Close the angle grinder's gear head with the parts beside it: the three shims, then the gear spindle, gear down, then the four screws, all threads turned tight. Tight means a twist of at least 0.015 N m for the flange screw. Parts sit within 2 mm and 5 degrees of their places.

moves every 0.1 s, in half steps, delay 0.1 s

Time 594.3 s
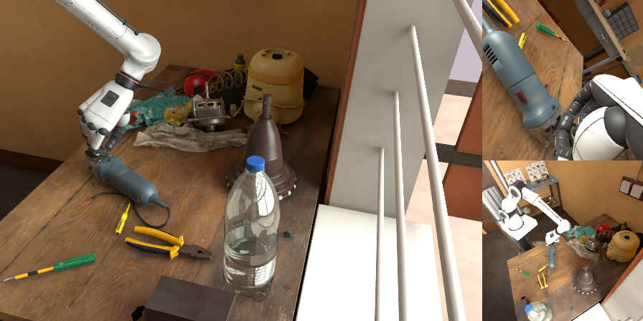C535 R412672507474596512456499410000t524556655i526577657m509562592r486558582l469558574e367543499

R498498500500466500500
R500498502502438500500t500498500i500502500r500500501
R500498502500424498500t500498500i500503500l500499501
R500498502500422498500i500502500m500500503r500500503l500499502
R497498503500422500500m500502505r500498504
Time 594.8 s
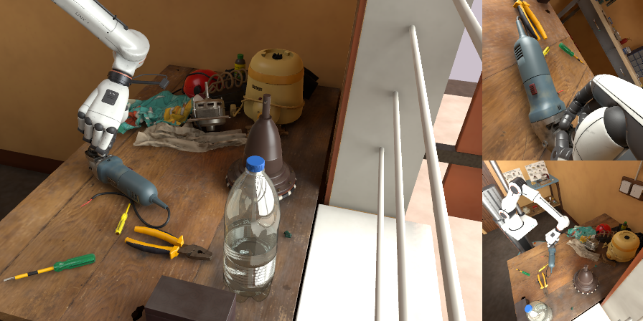C535 R411672507471596500502500400000t524554655i526580657m509562595r486558585l469557577e359538504

R497498503500422500500m499501505r500498504l500500502
R498498501500448498500m499501505r500500503l500500502
Rr500500503l500500502
Rm500500503l501500502
Rr500500502l501500502
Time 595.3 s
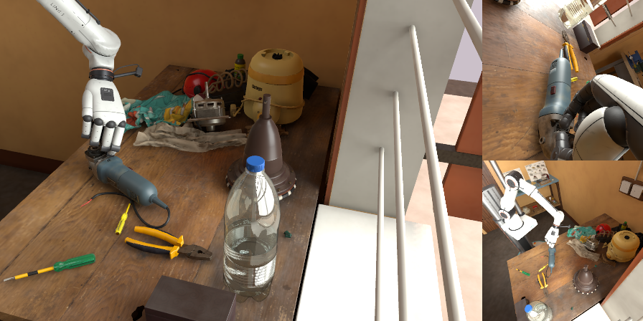C535 R412672507474596487546500411000t524553655i526581657m509563603r486556591l469557580e352532504

Rt500502500i500497500m500499503r499501502l501498504
Rt500505500i500495500
R499498498500506500500i500494500m500500501
R499498496500534500500t500504500
R499498496499562498500t500501498i500497497m500500499
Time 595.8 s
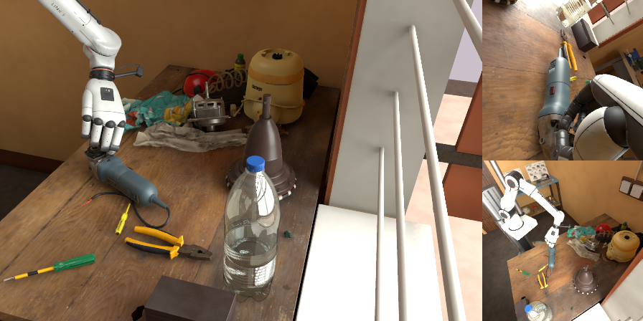C535 R412672507473596490535500406000t524556656i526577658m509562605r486557594l470555584e354534504

R499500496500576500500t501503497i501495496m500500496r500501497l501501497
R499500496500580500500t501505496i501494495m500500495r500500496l501501496
R499500496502580500500i501494497m500500495r500500496
R497498495502574500500t501506497m500500495r500500496l501501496
R497498495501550502500m500500496r500500496
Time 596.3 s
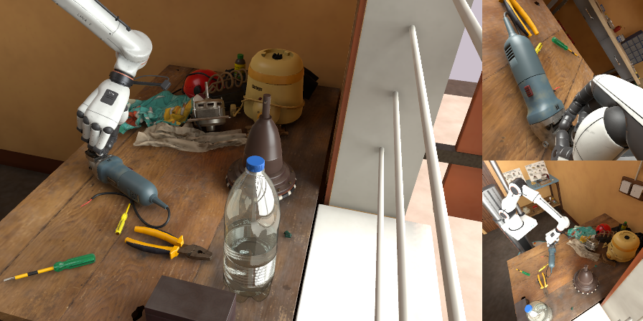C535 R411672507474596510463500407000t524556655i526577657m509562598r486557589l470556579e365542500

Rm500500496r500501496l501501497
Rm500500496r500501496l500501497
Rm500500496r500501496l500501497
Rt501505498i501495498
R499500498500498500500t500502499i500498499m500500501r500500501l500500501
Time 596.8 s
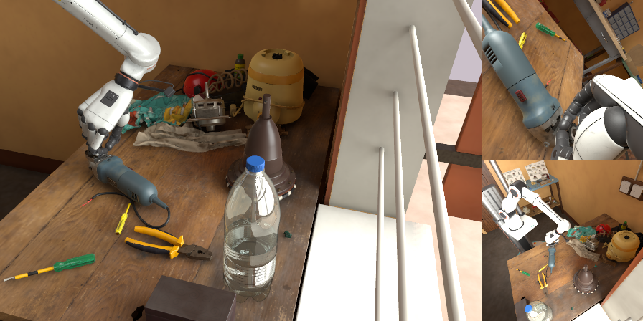C535 R411672507474596512456500410000t524556655i526577657m509562592r486558583l470558575e366543499

R500500498500494500500t500499500i500501500m500500503r500500503
R500500500500468500500
R500498500500438500500t500498500i500503500r500500501
R497496503500424498500
R497498503500420498500m500500502r500500502l501499502
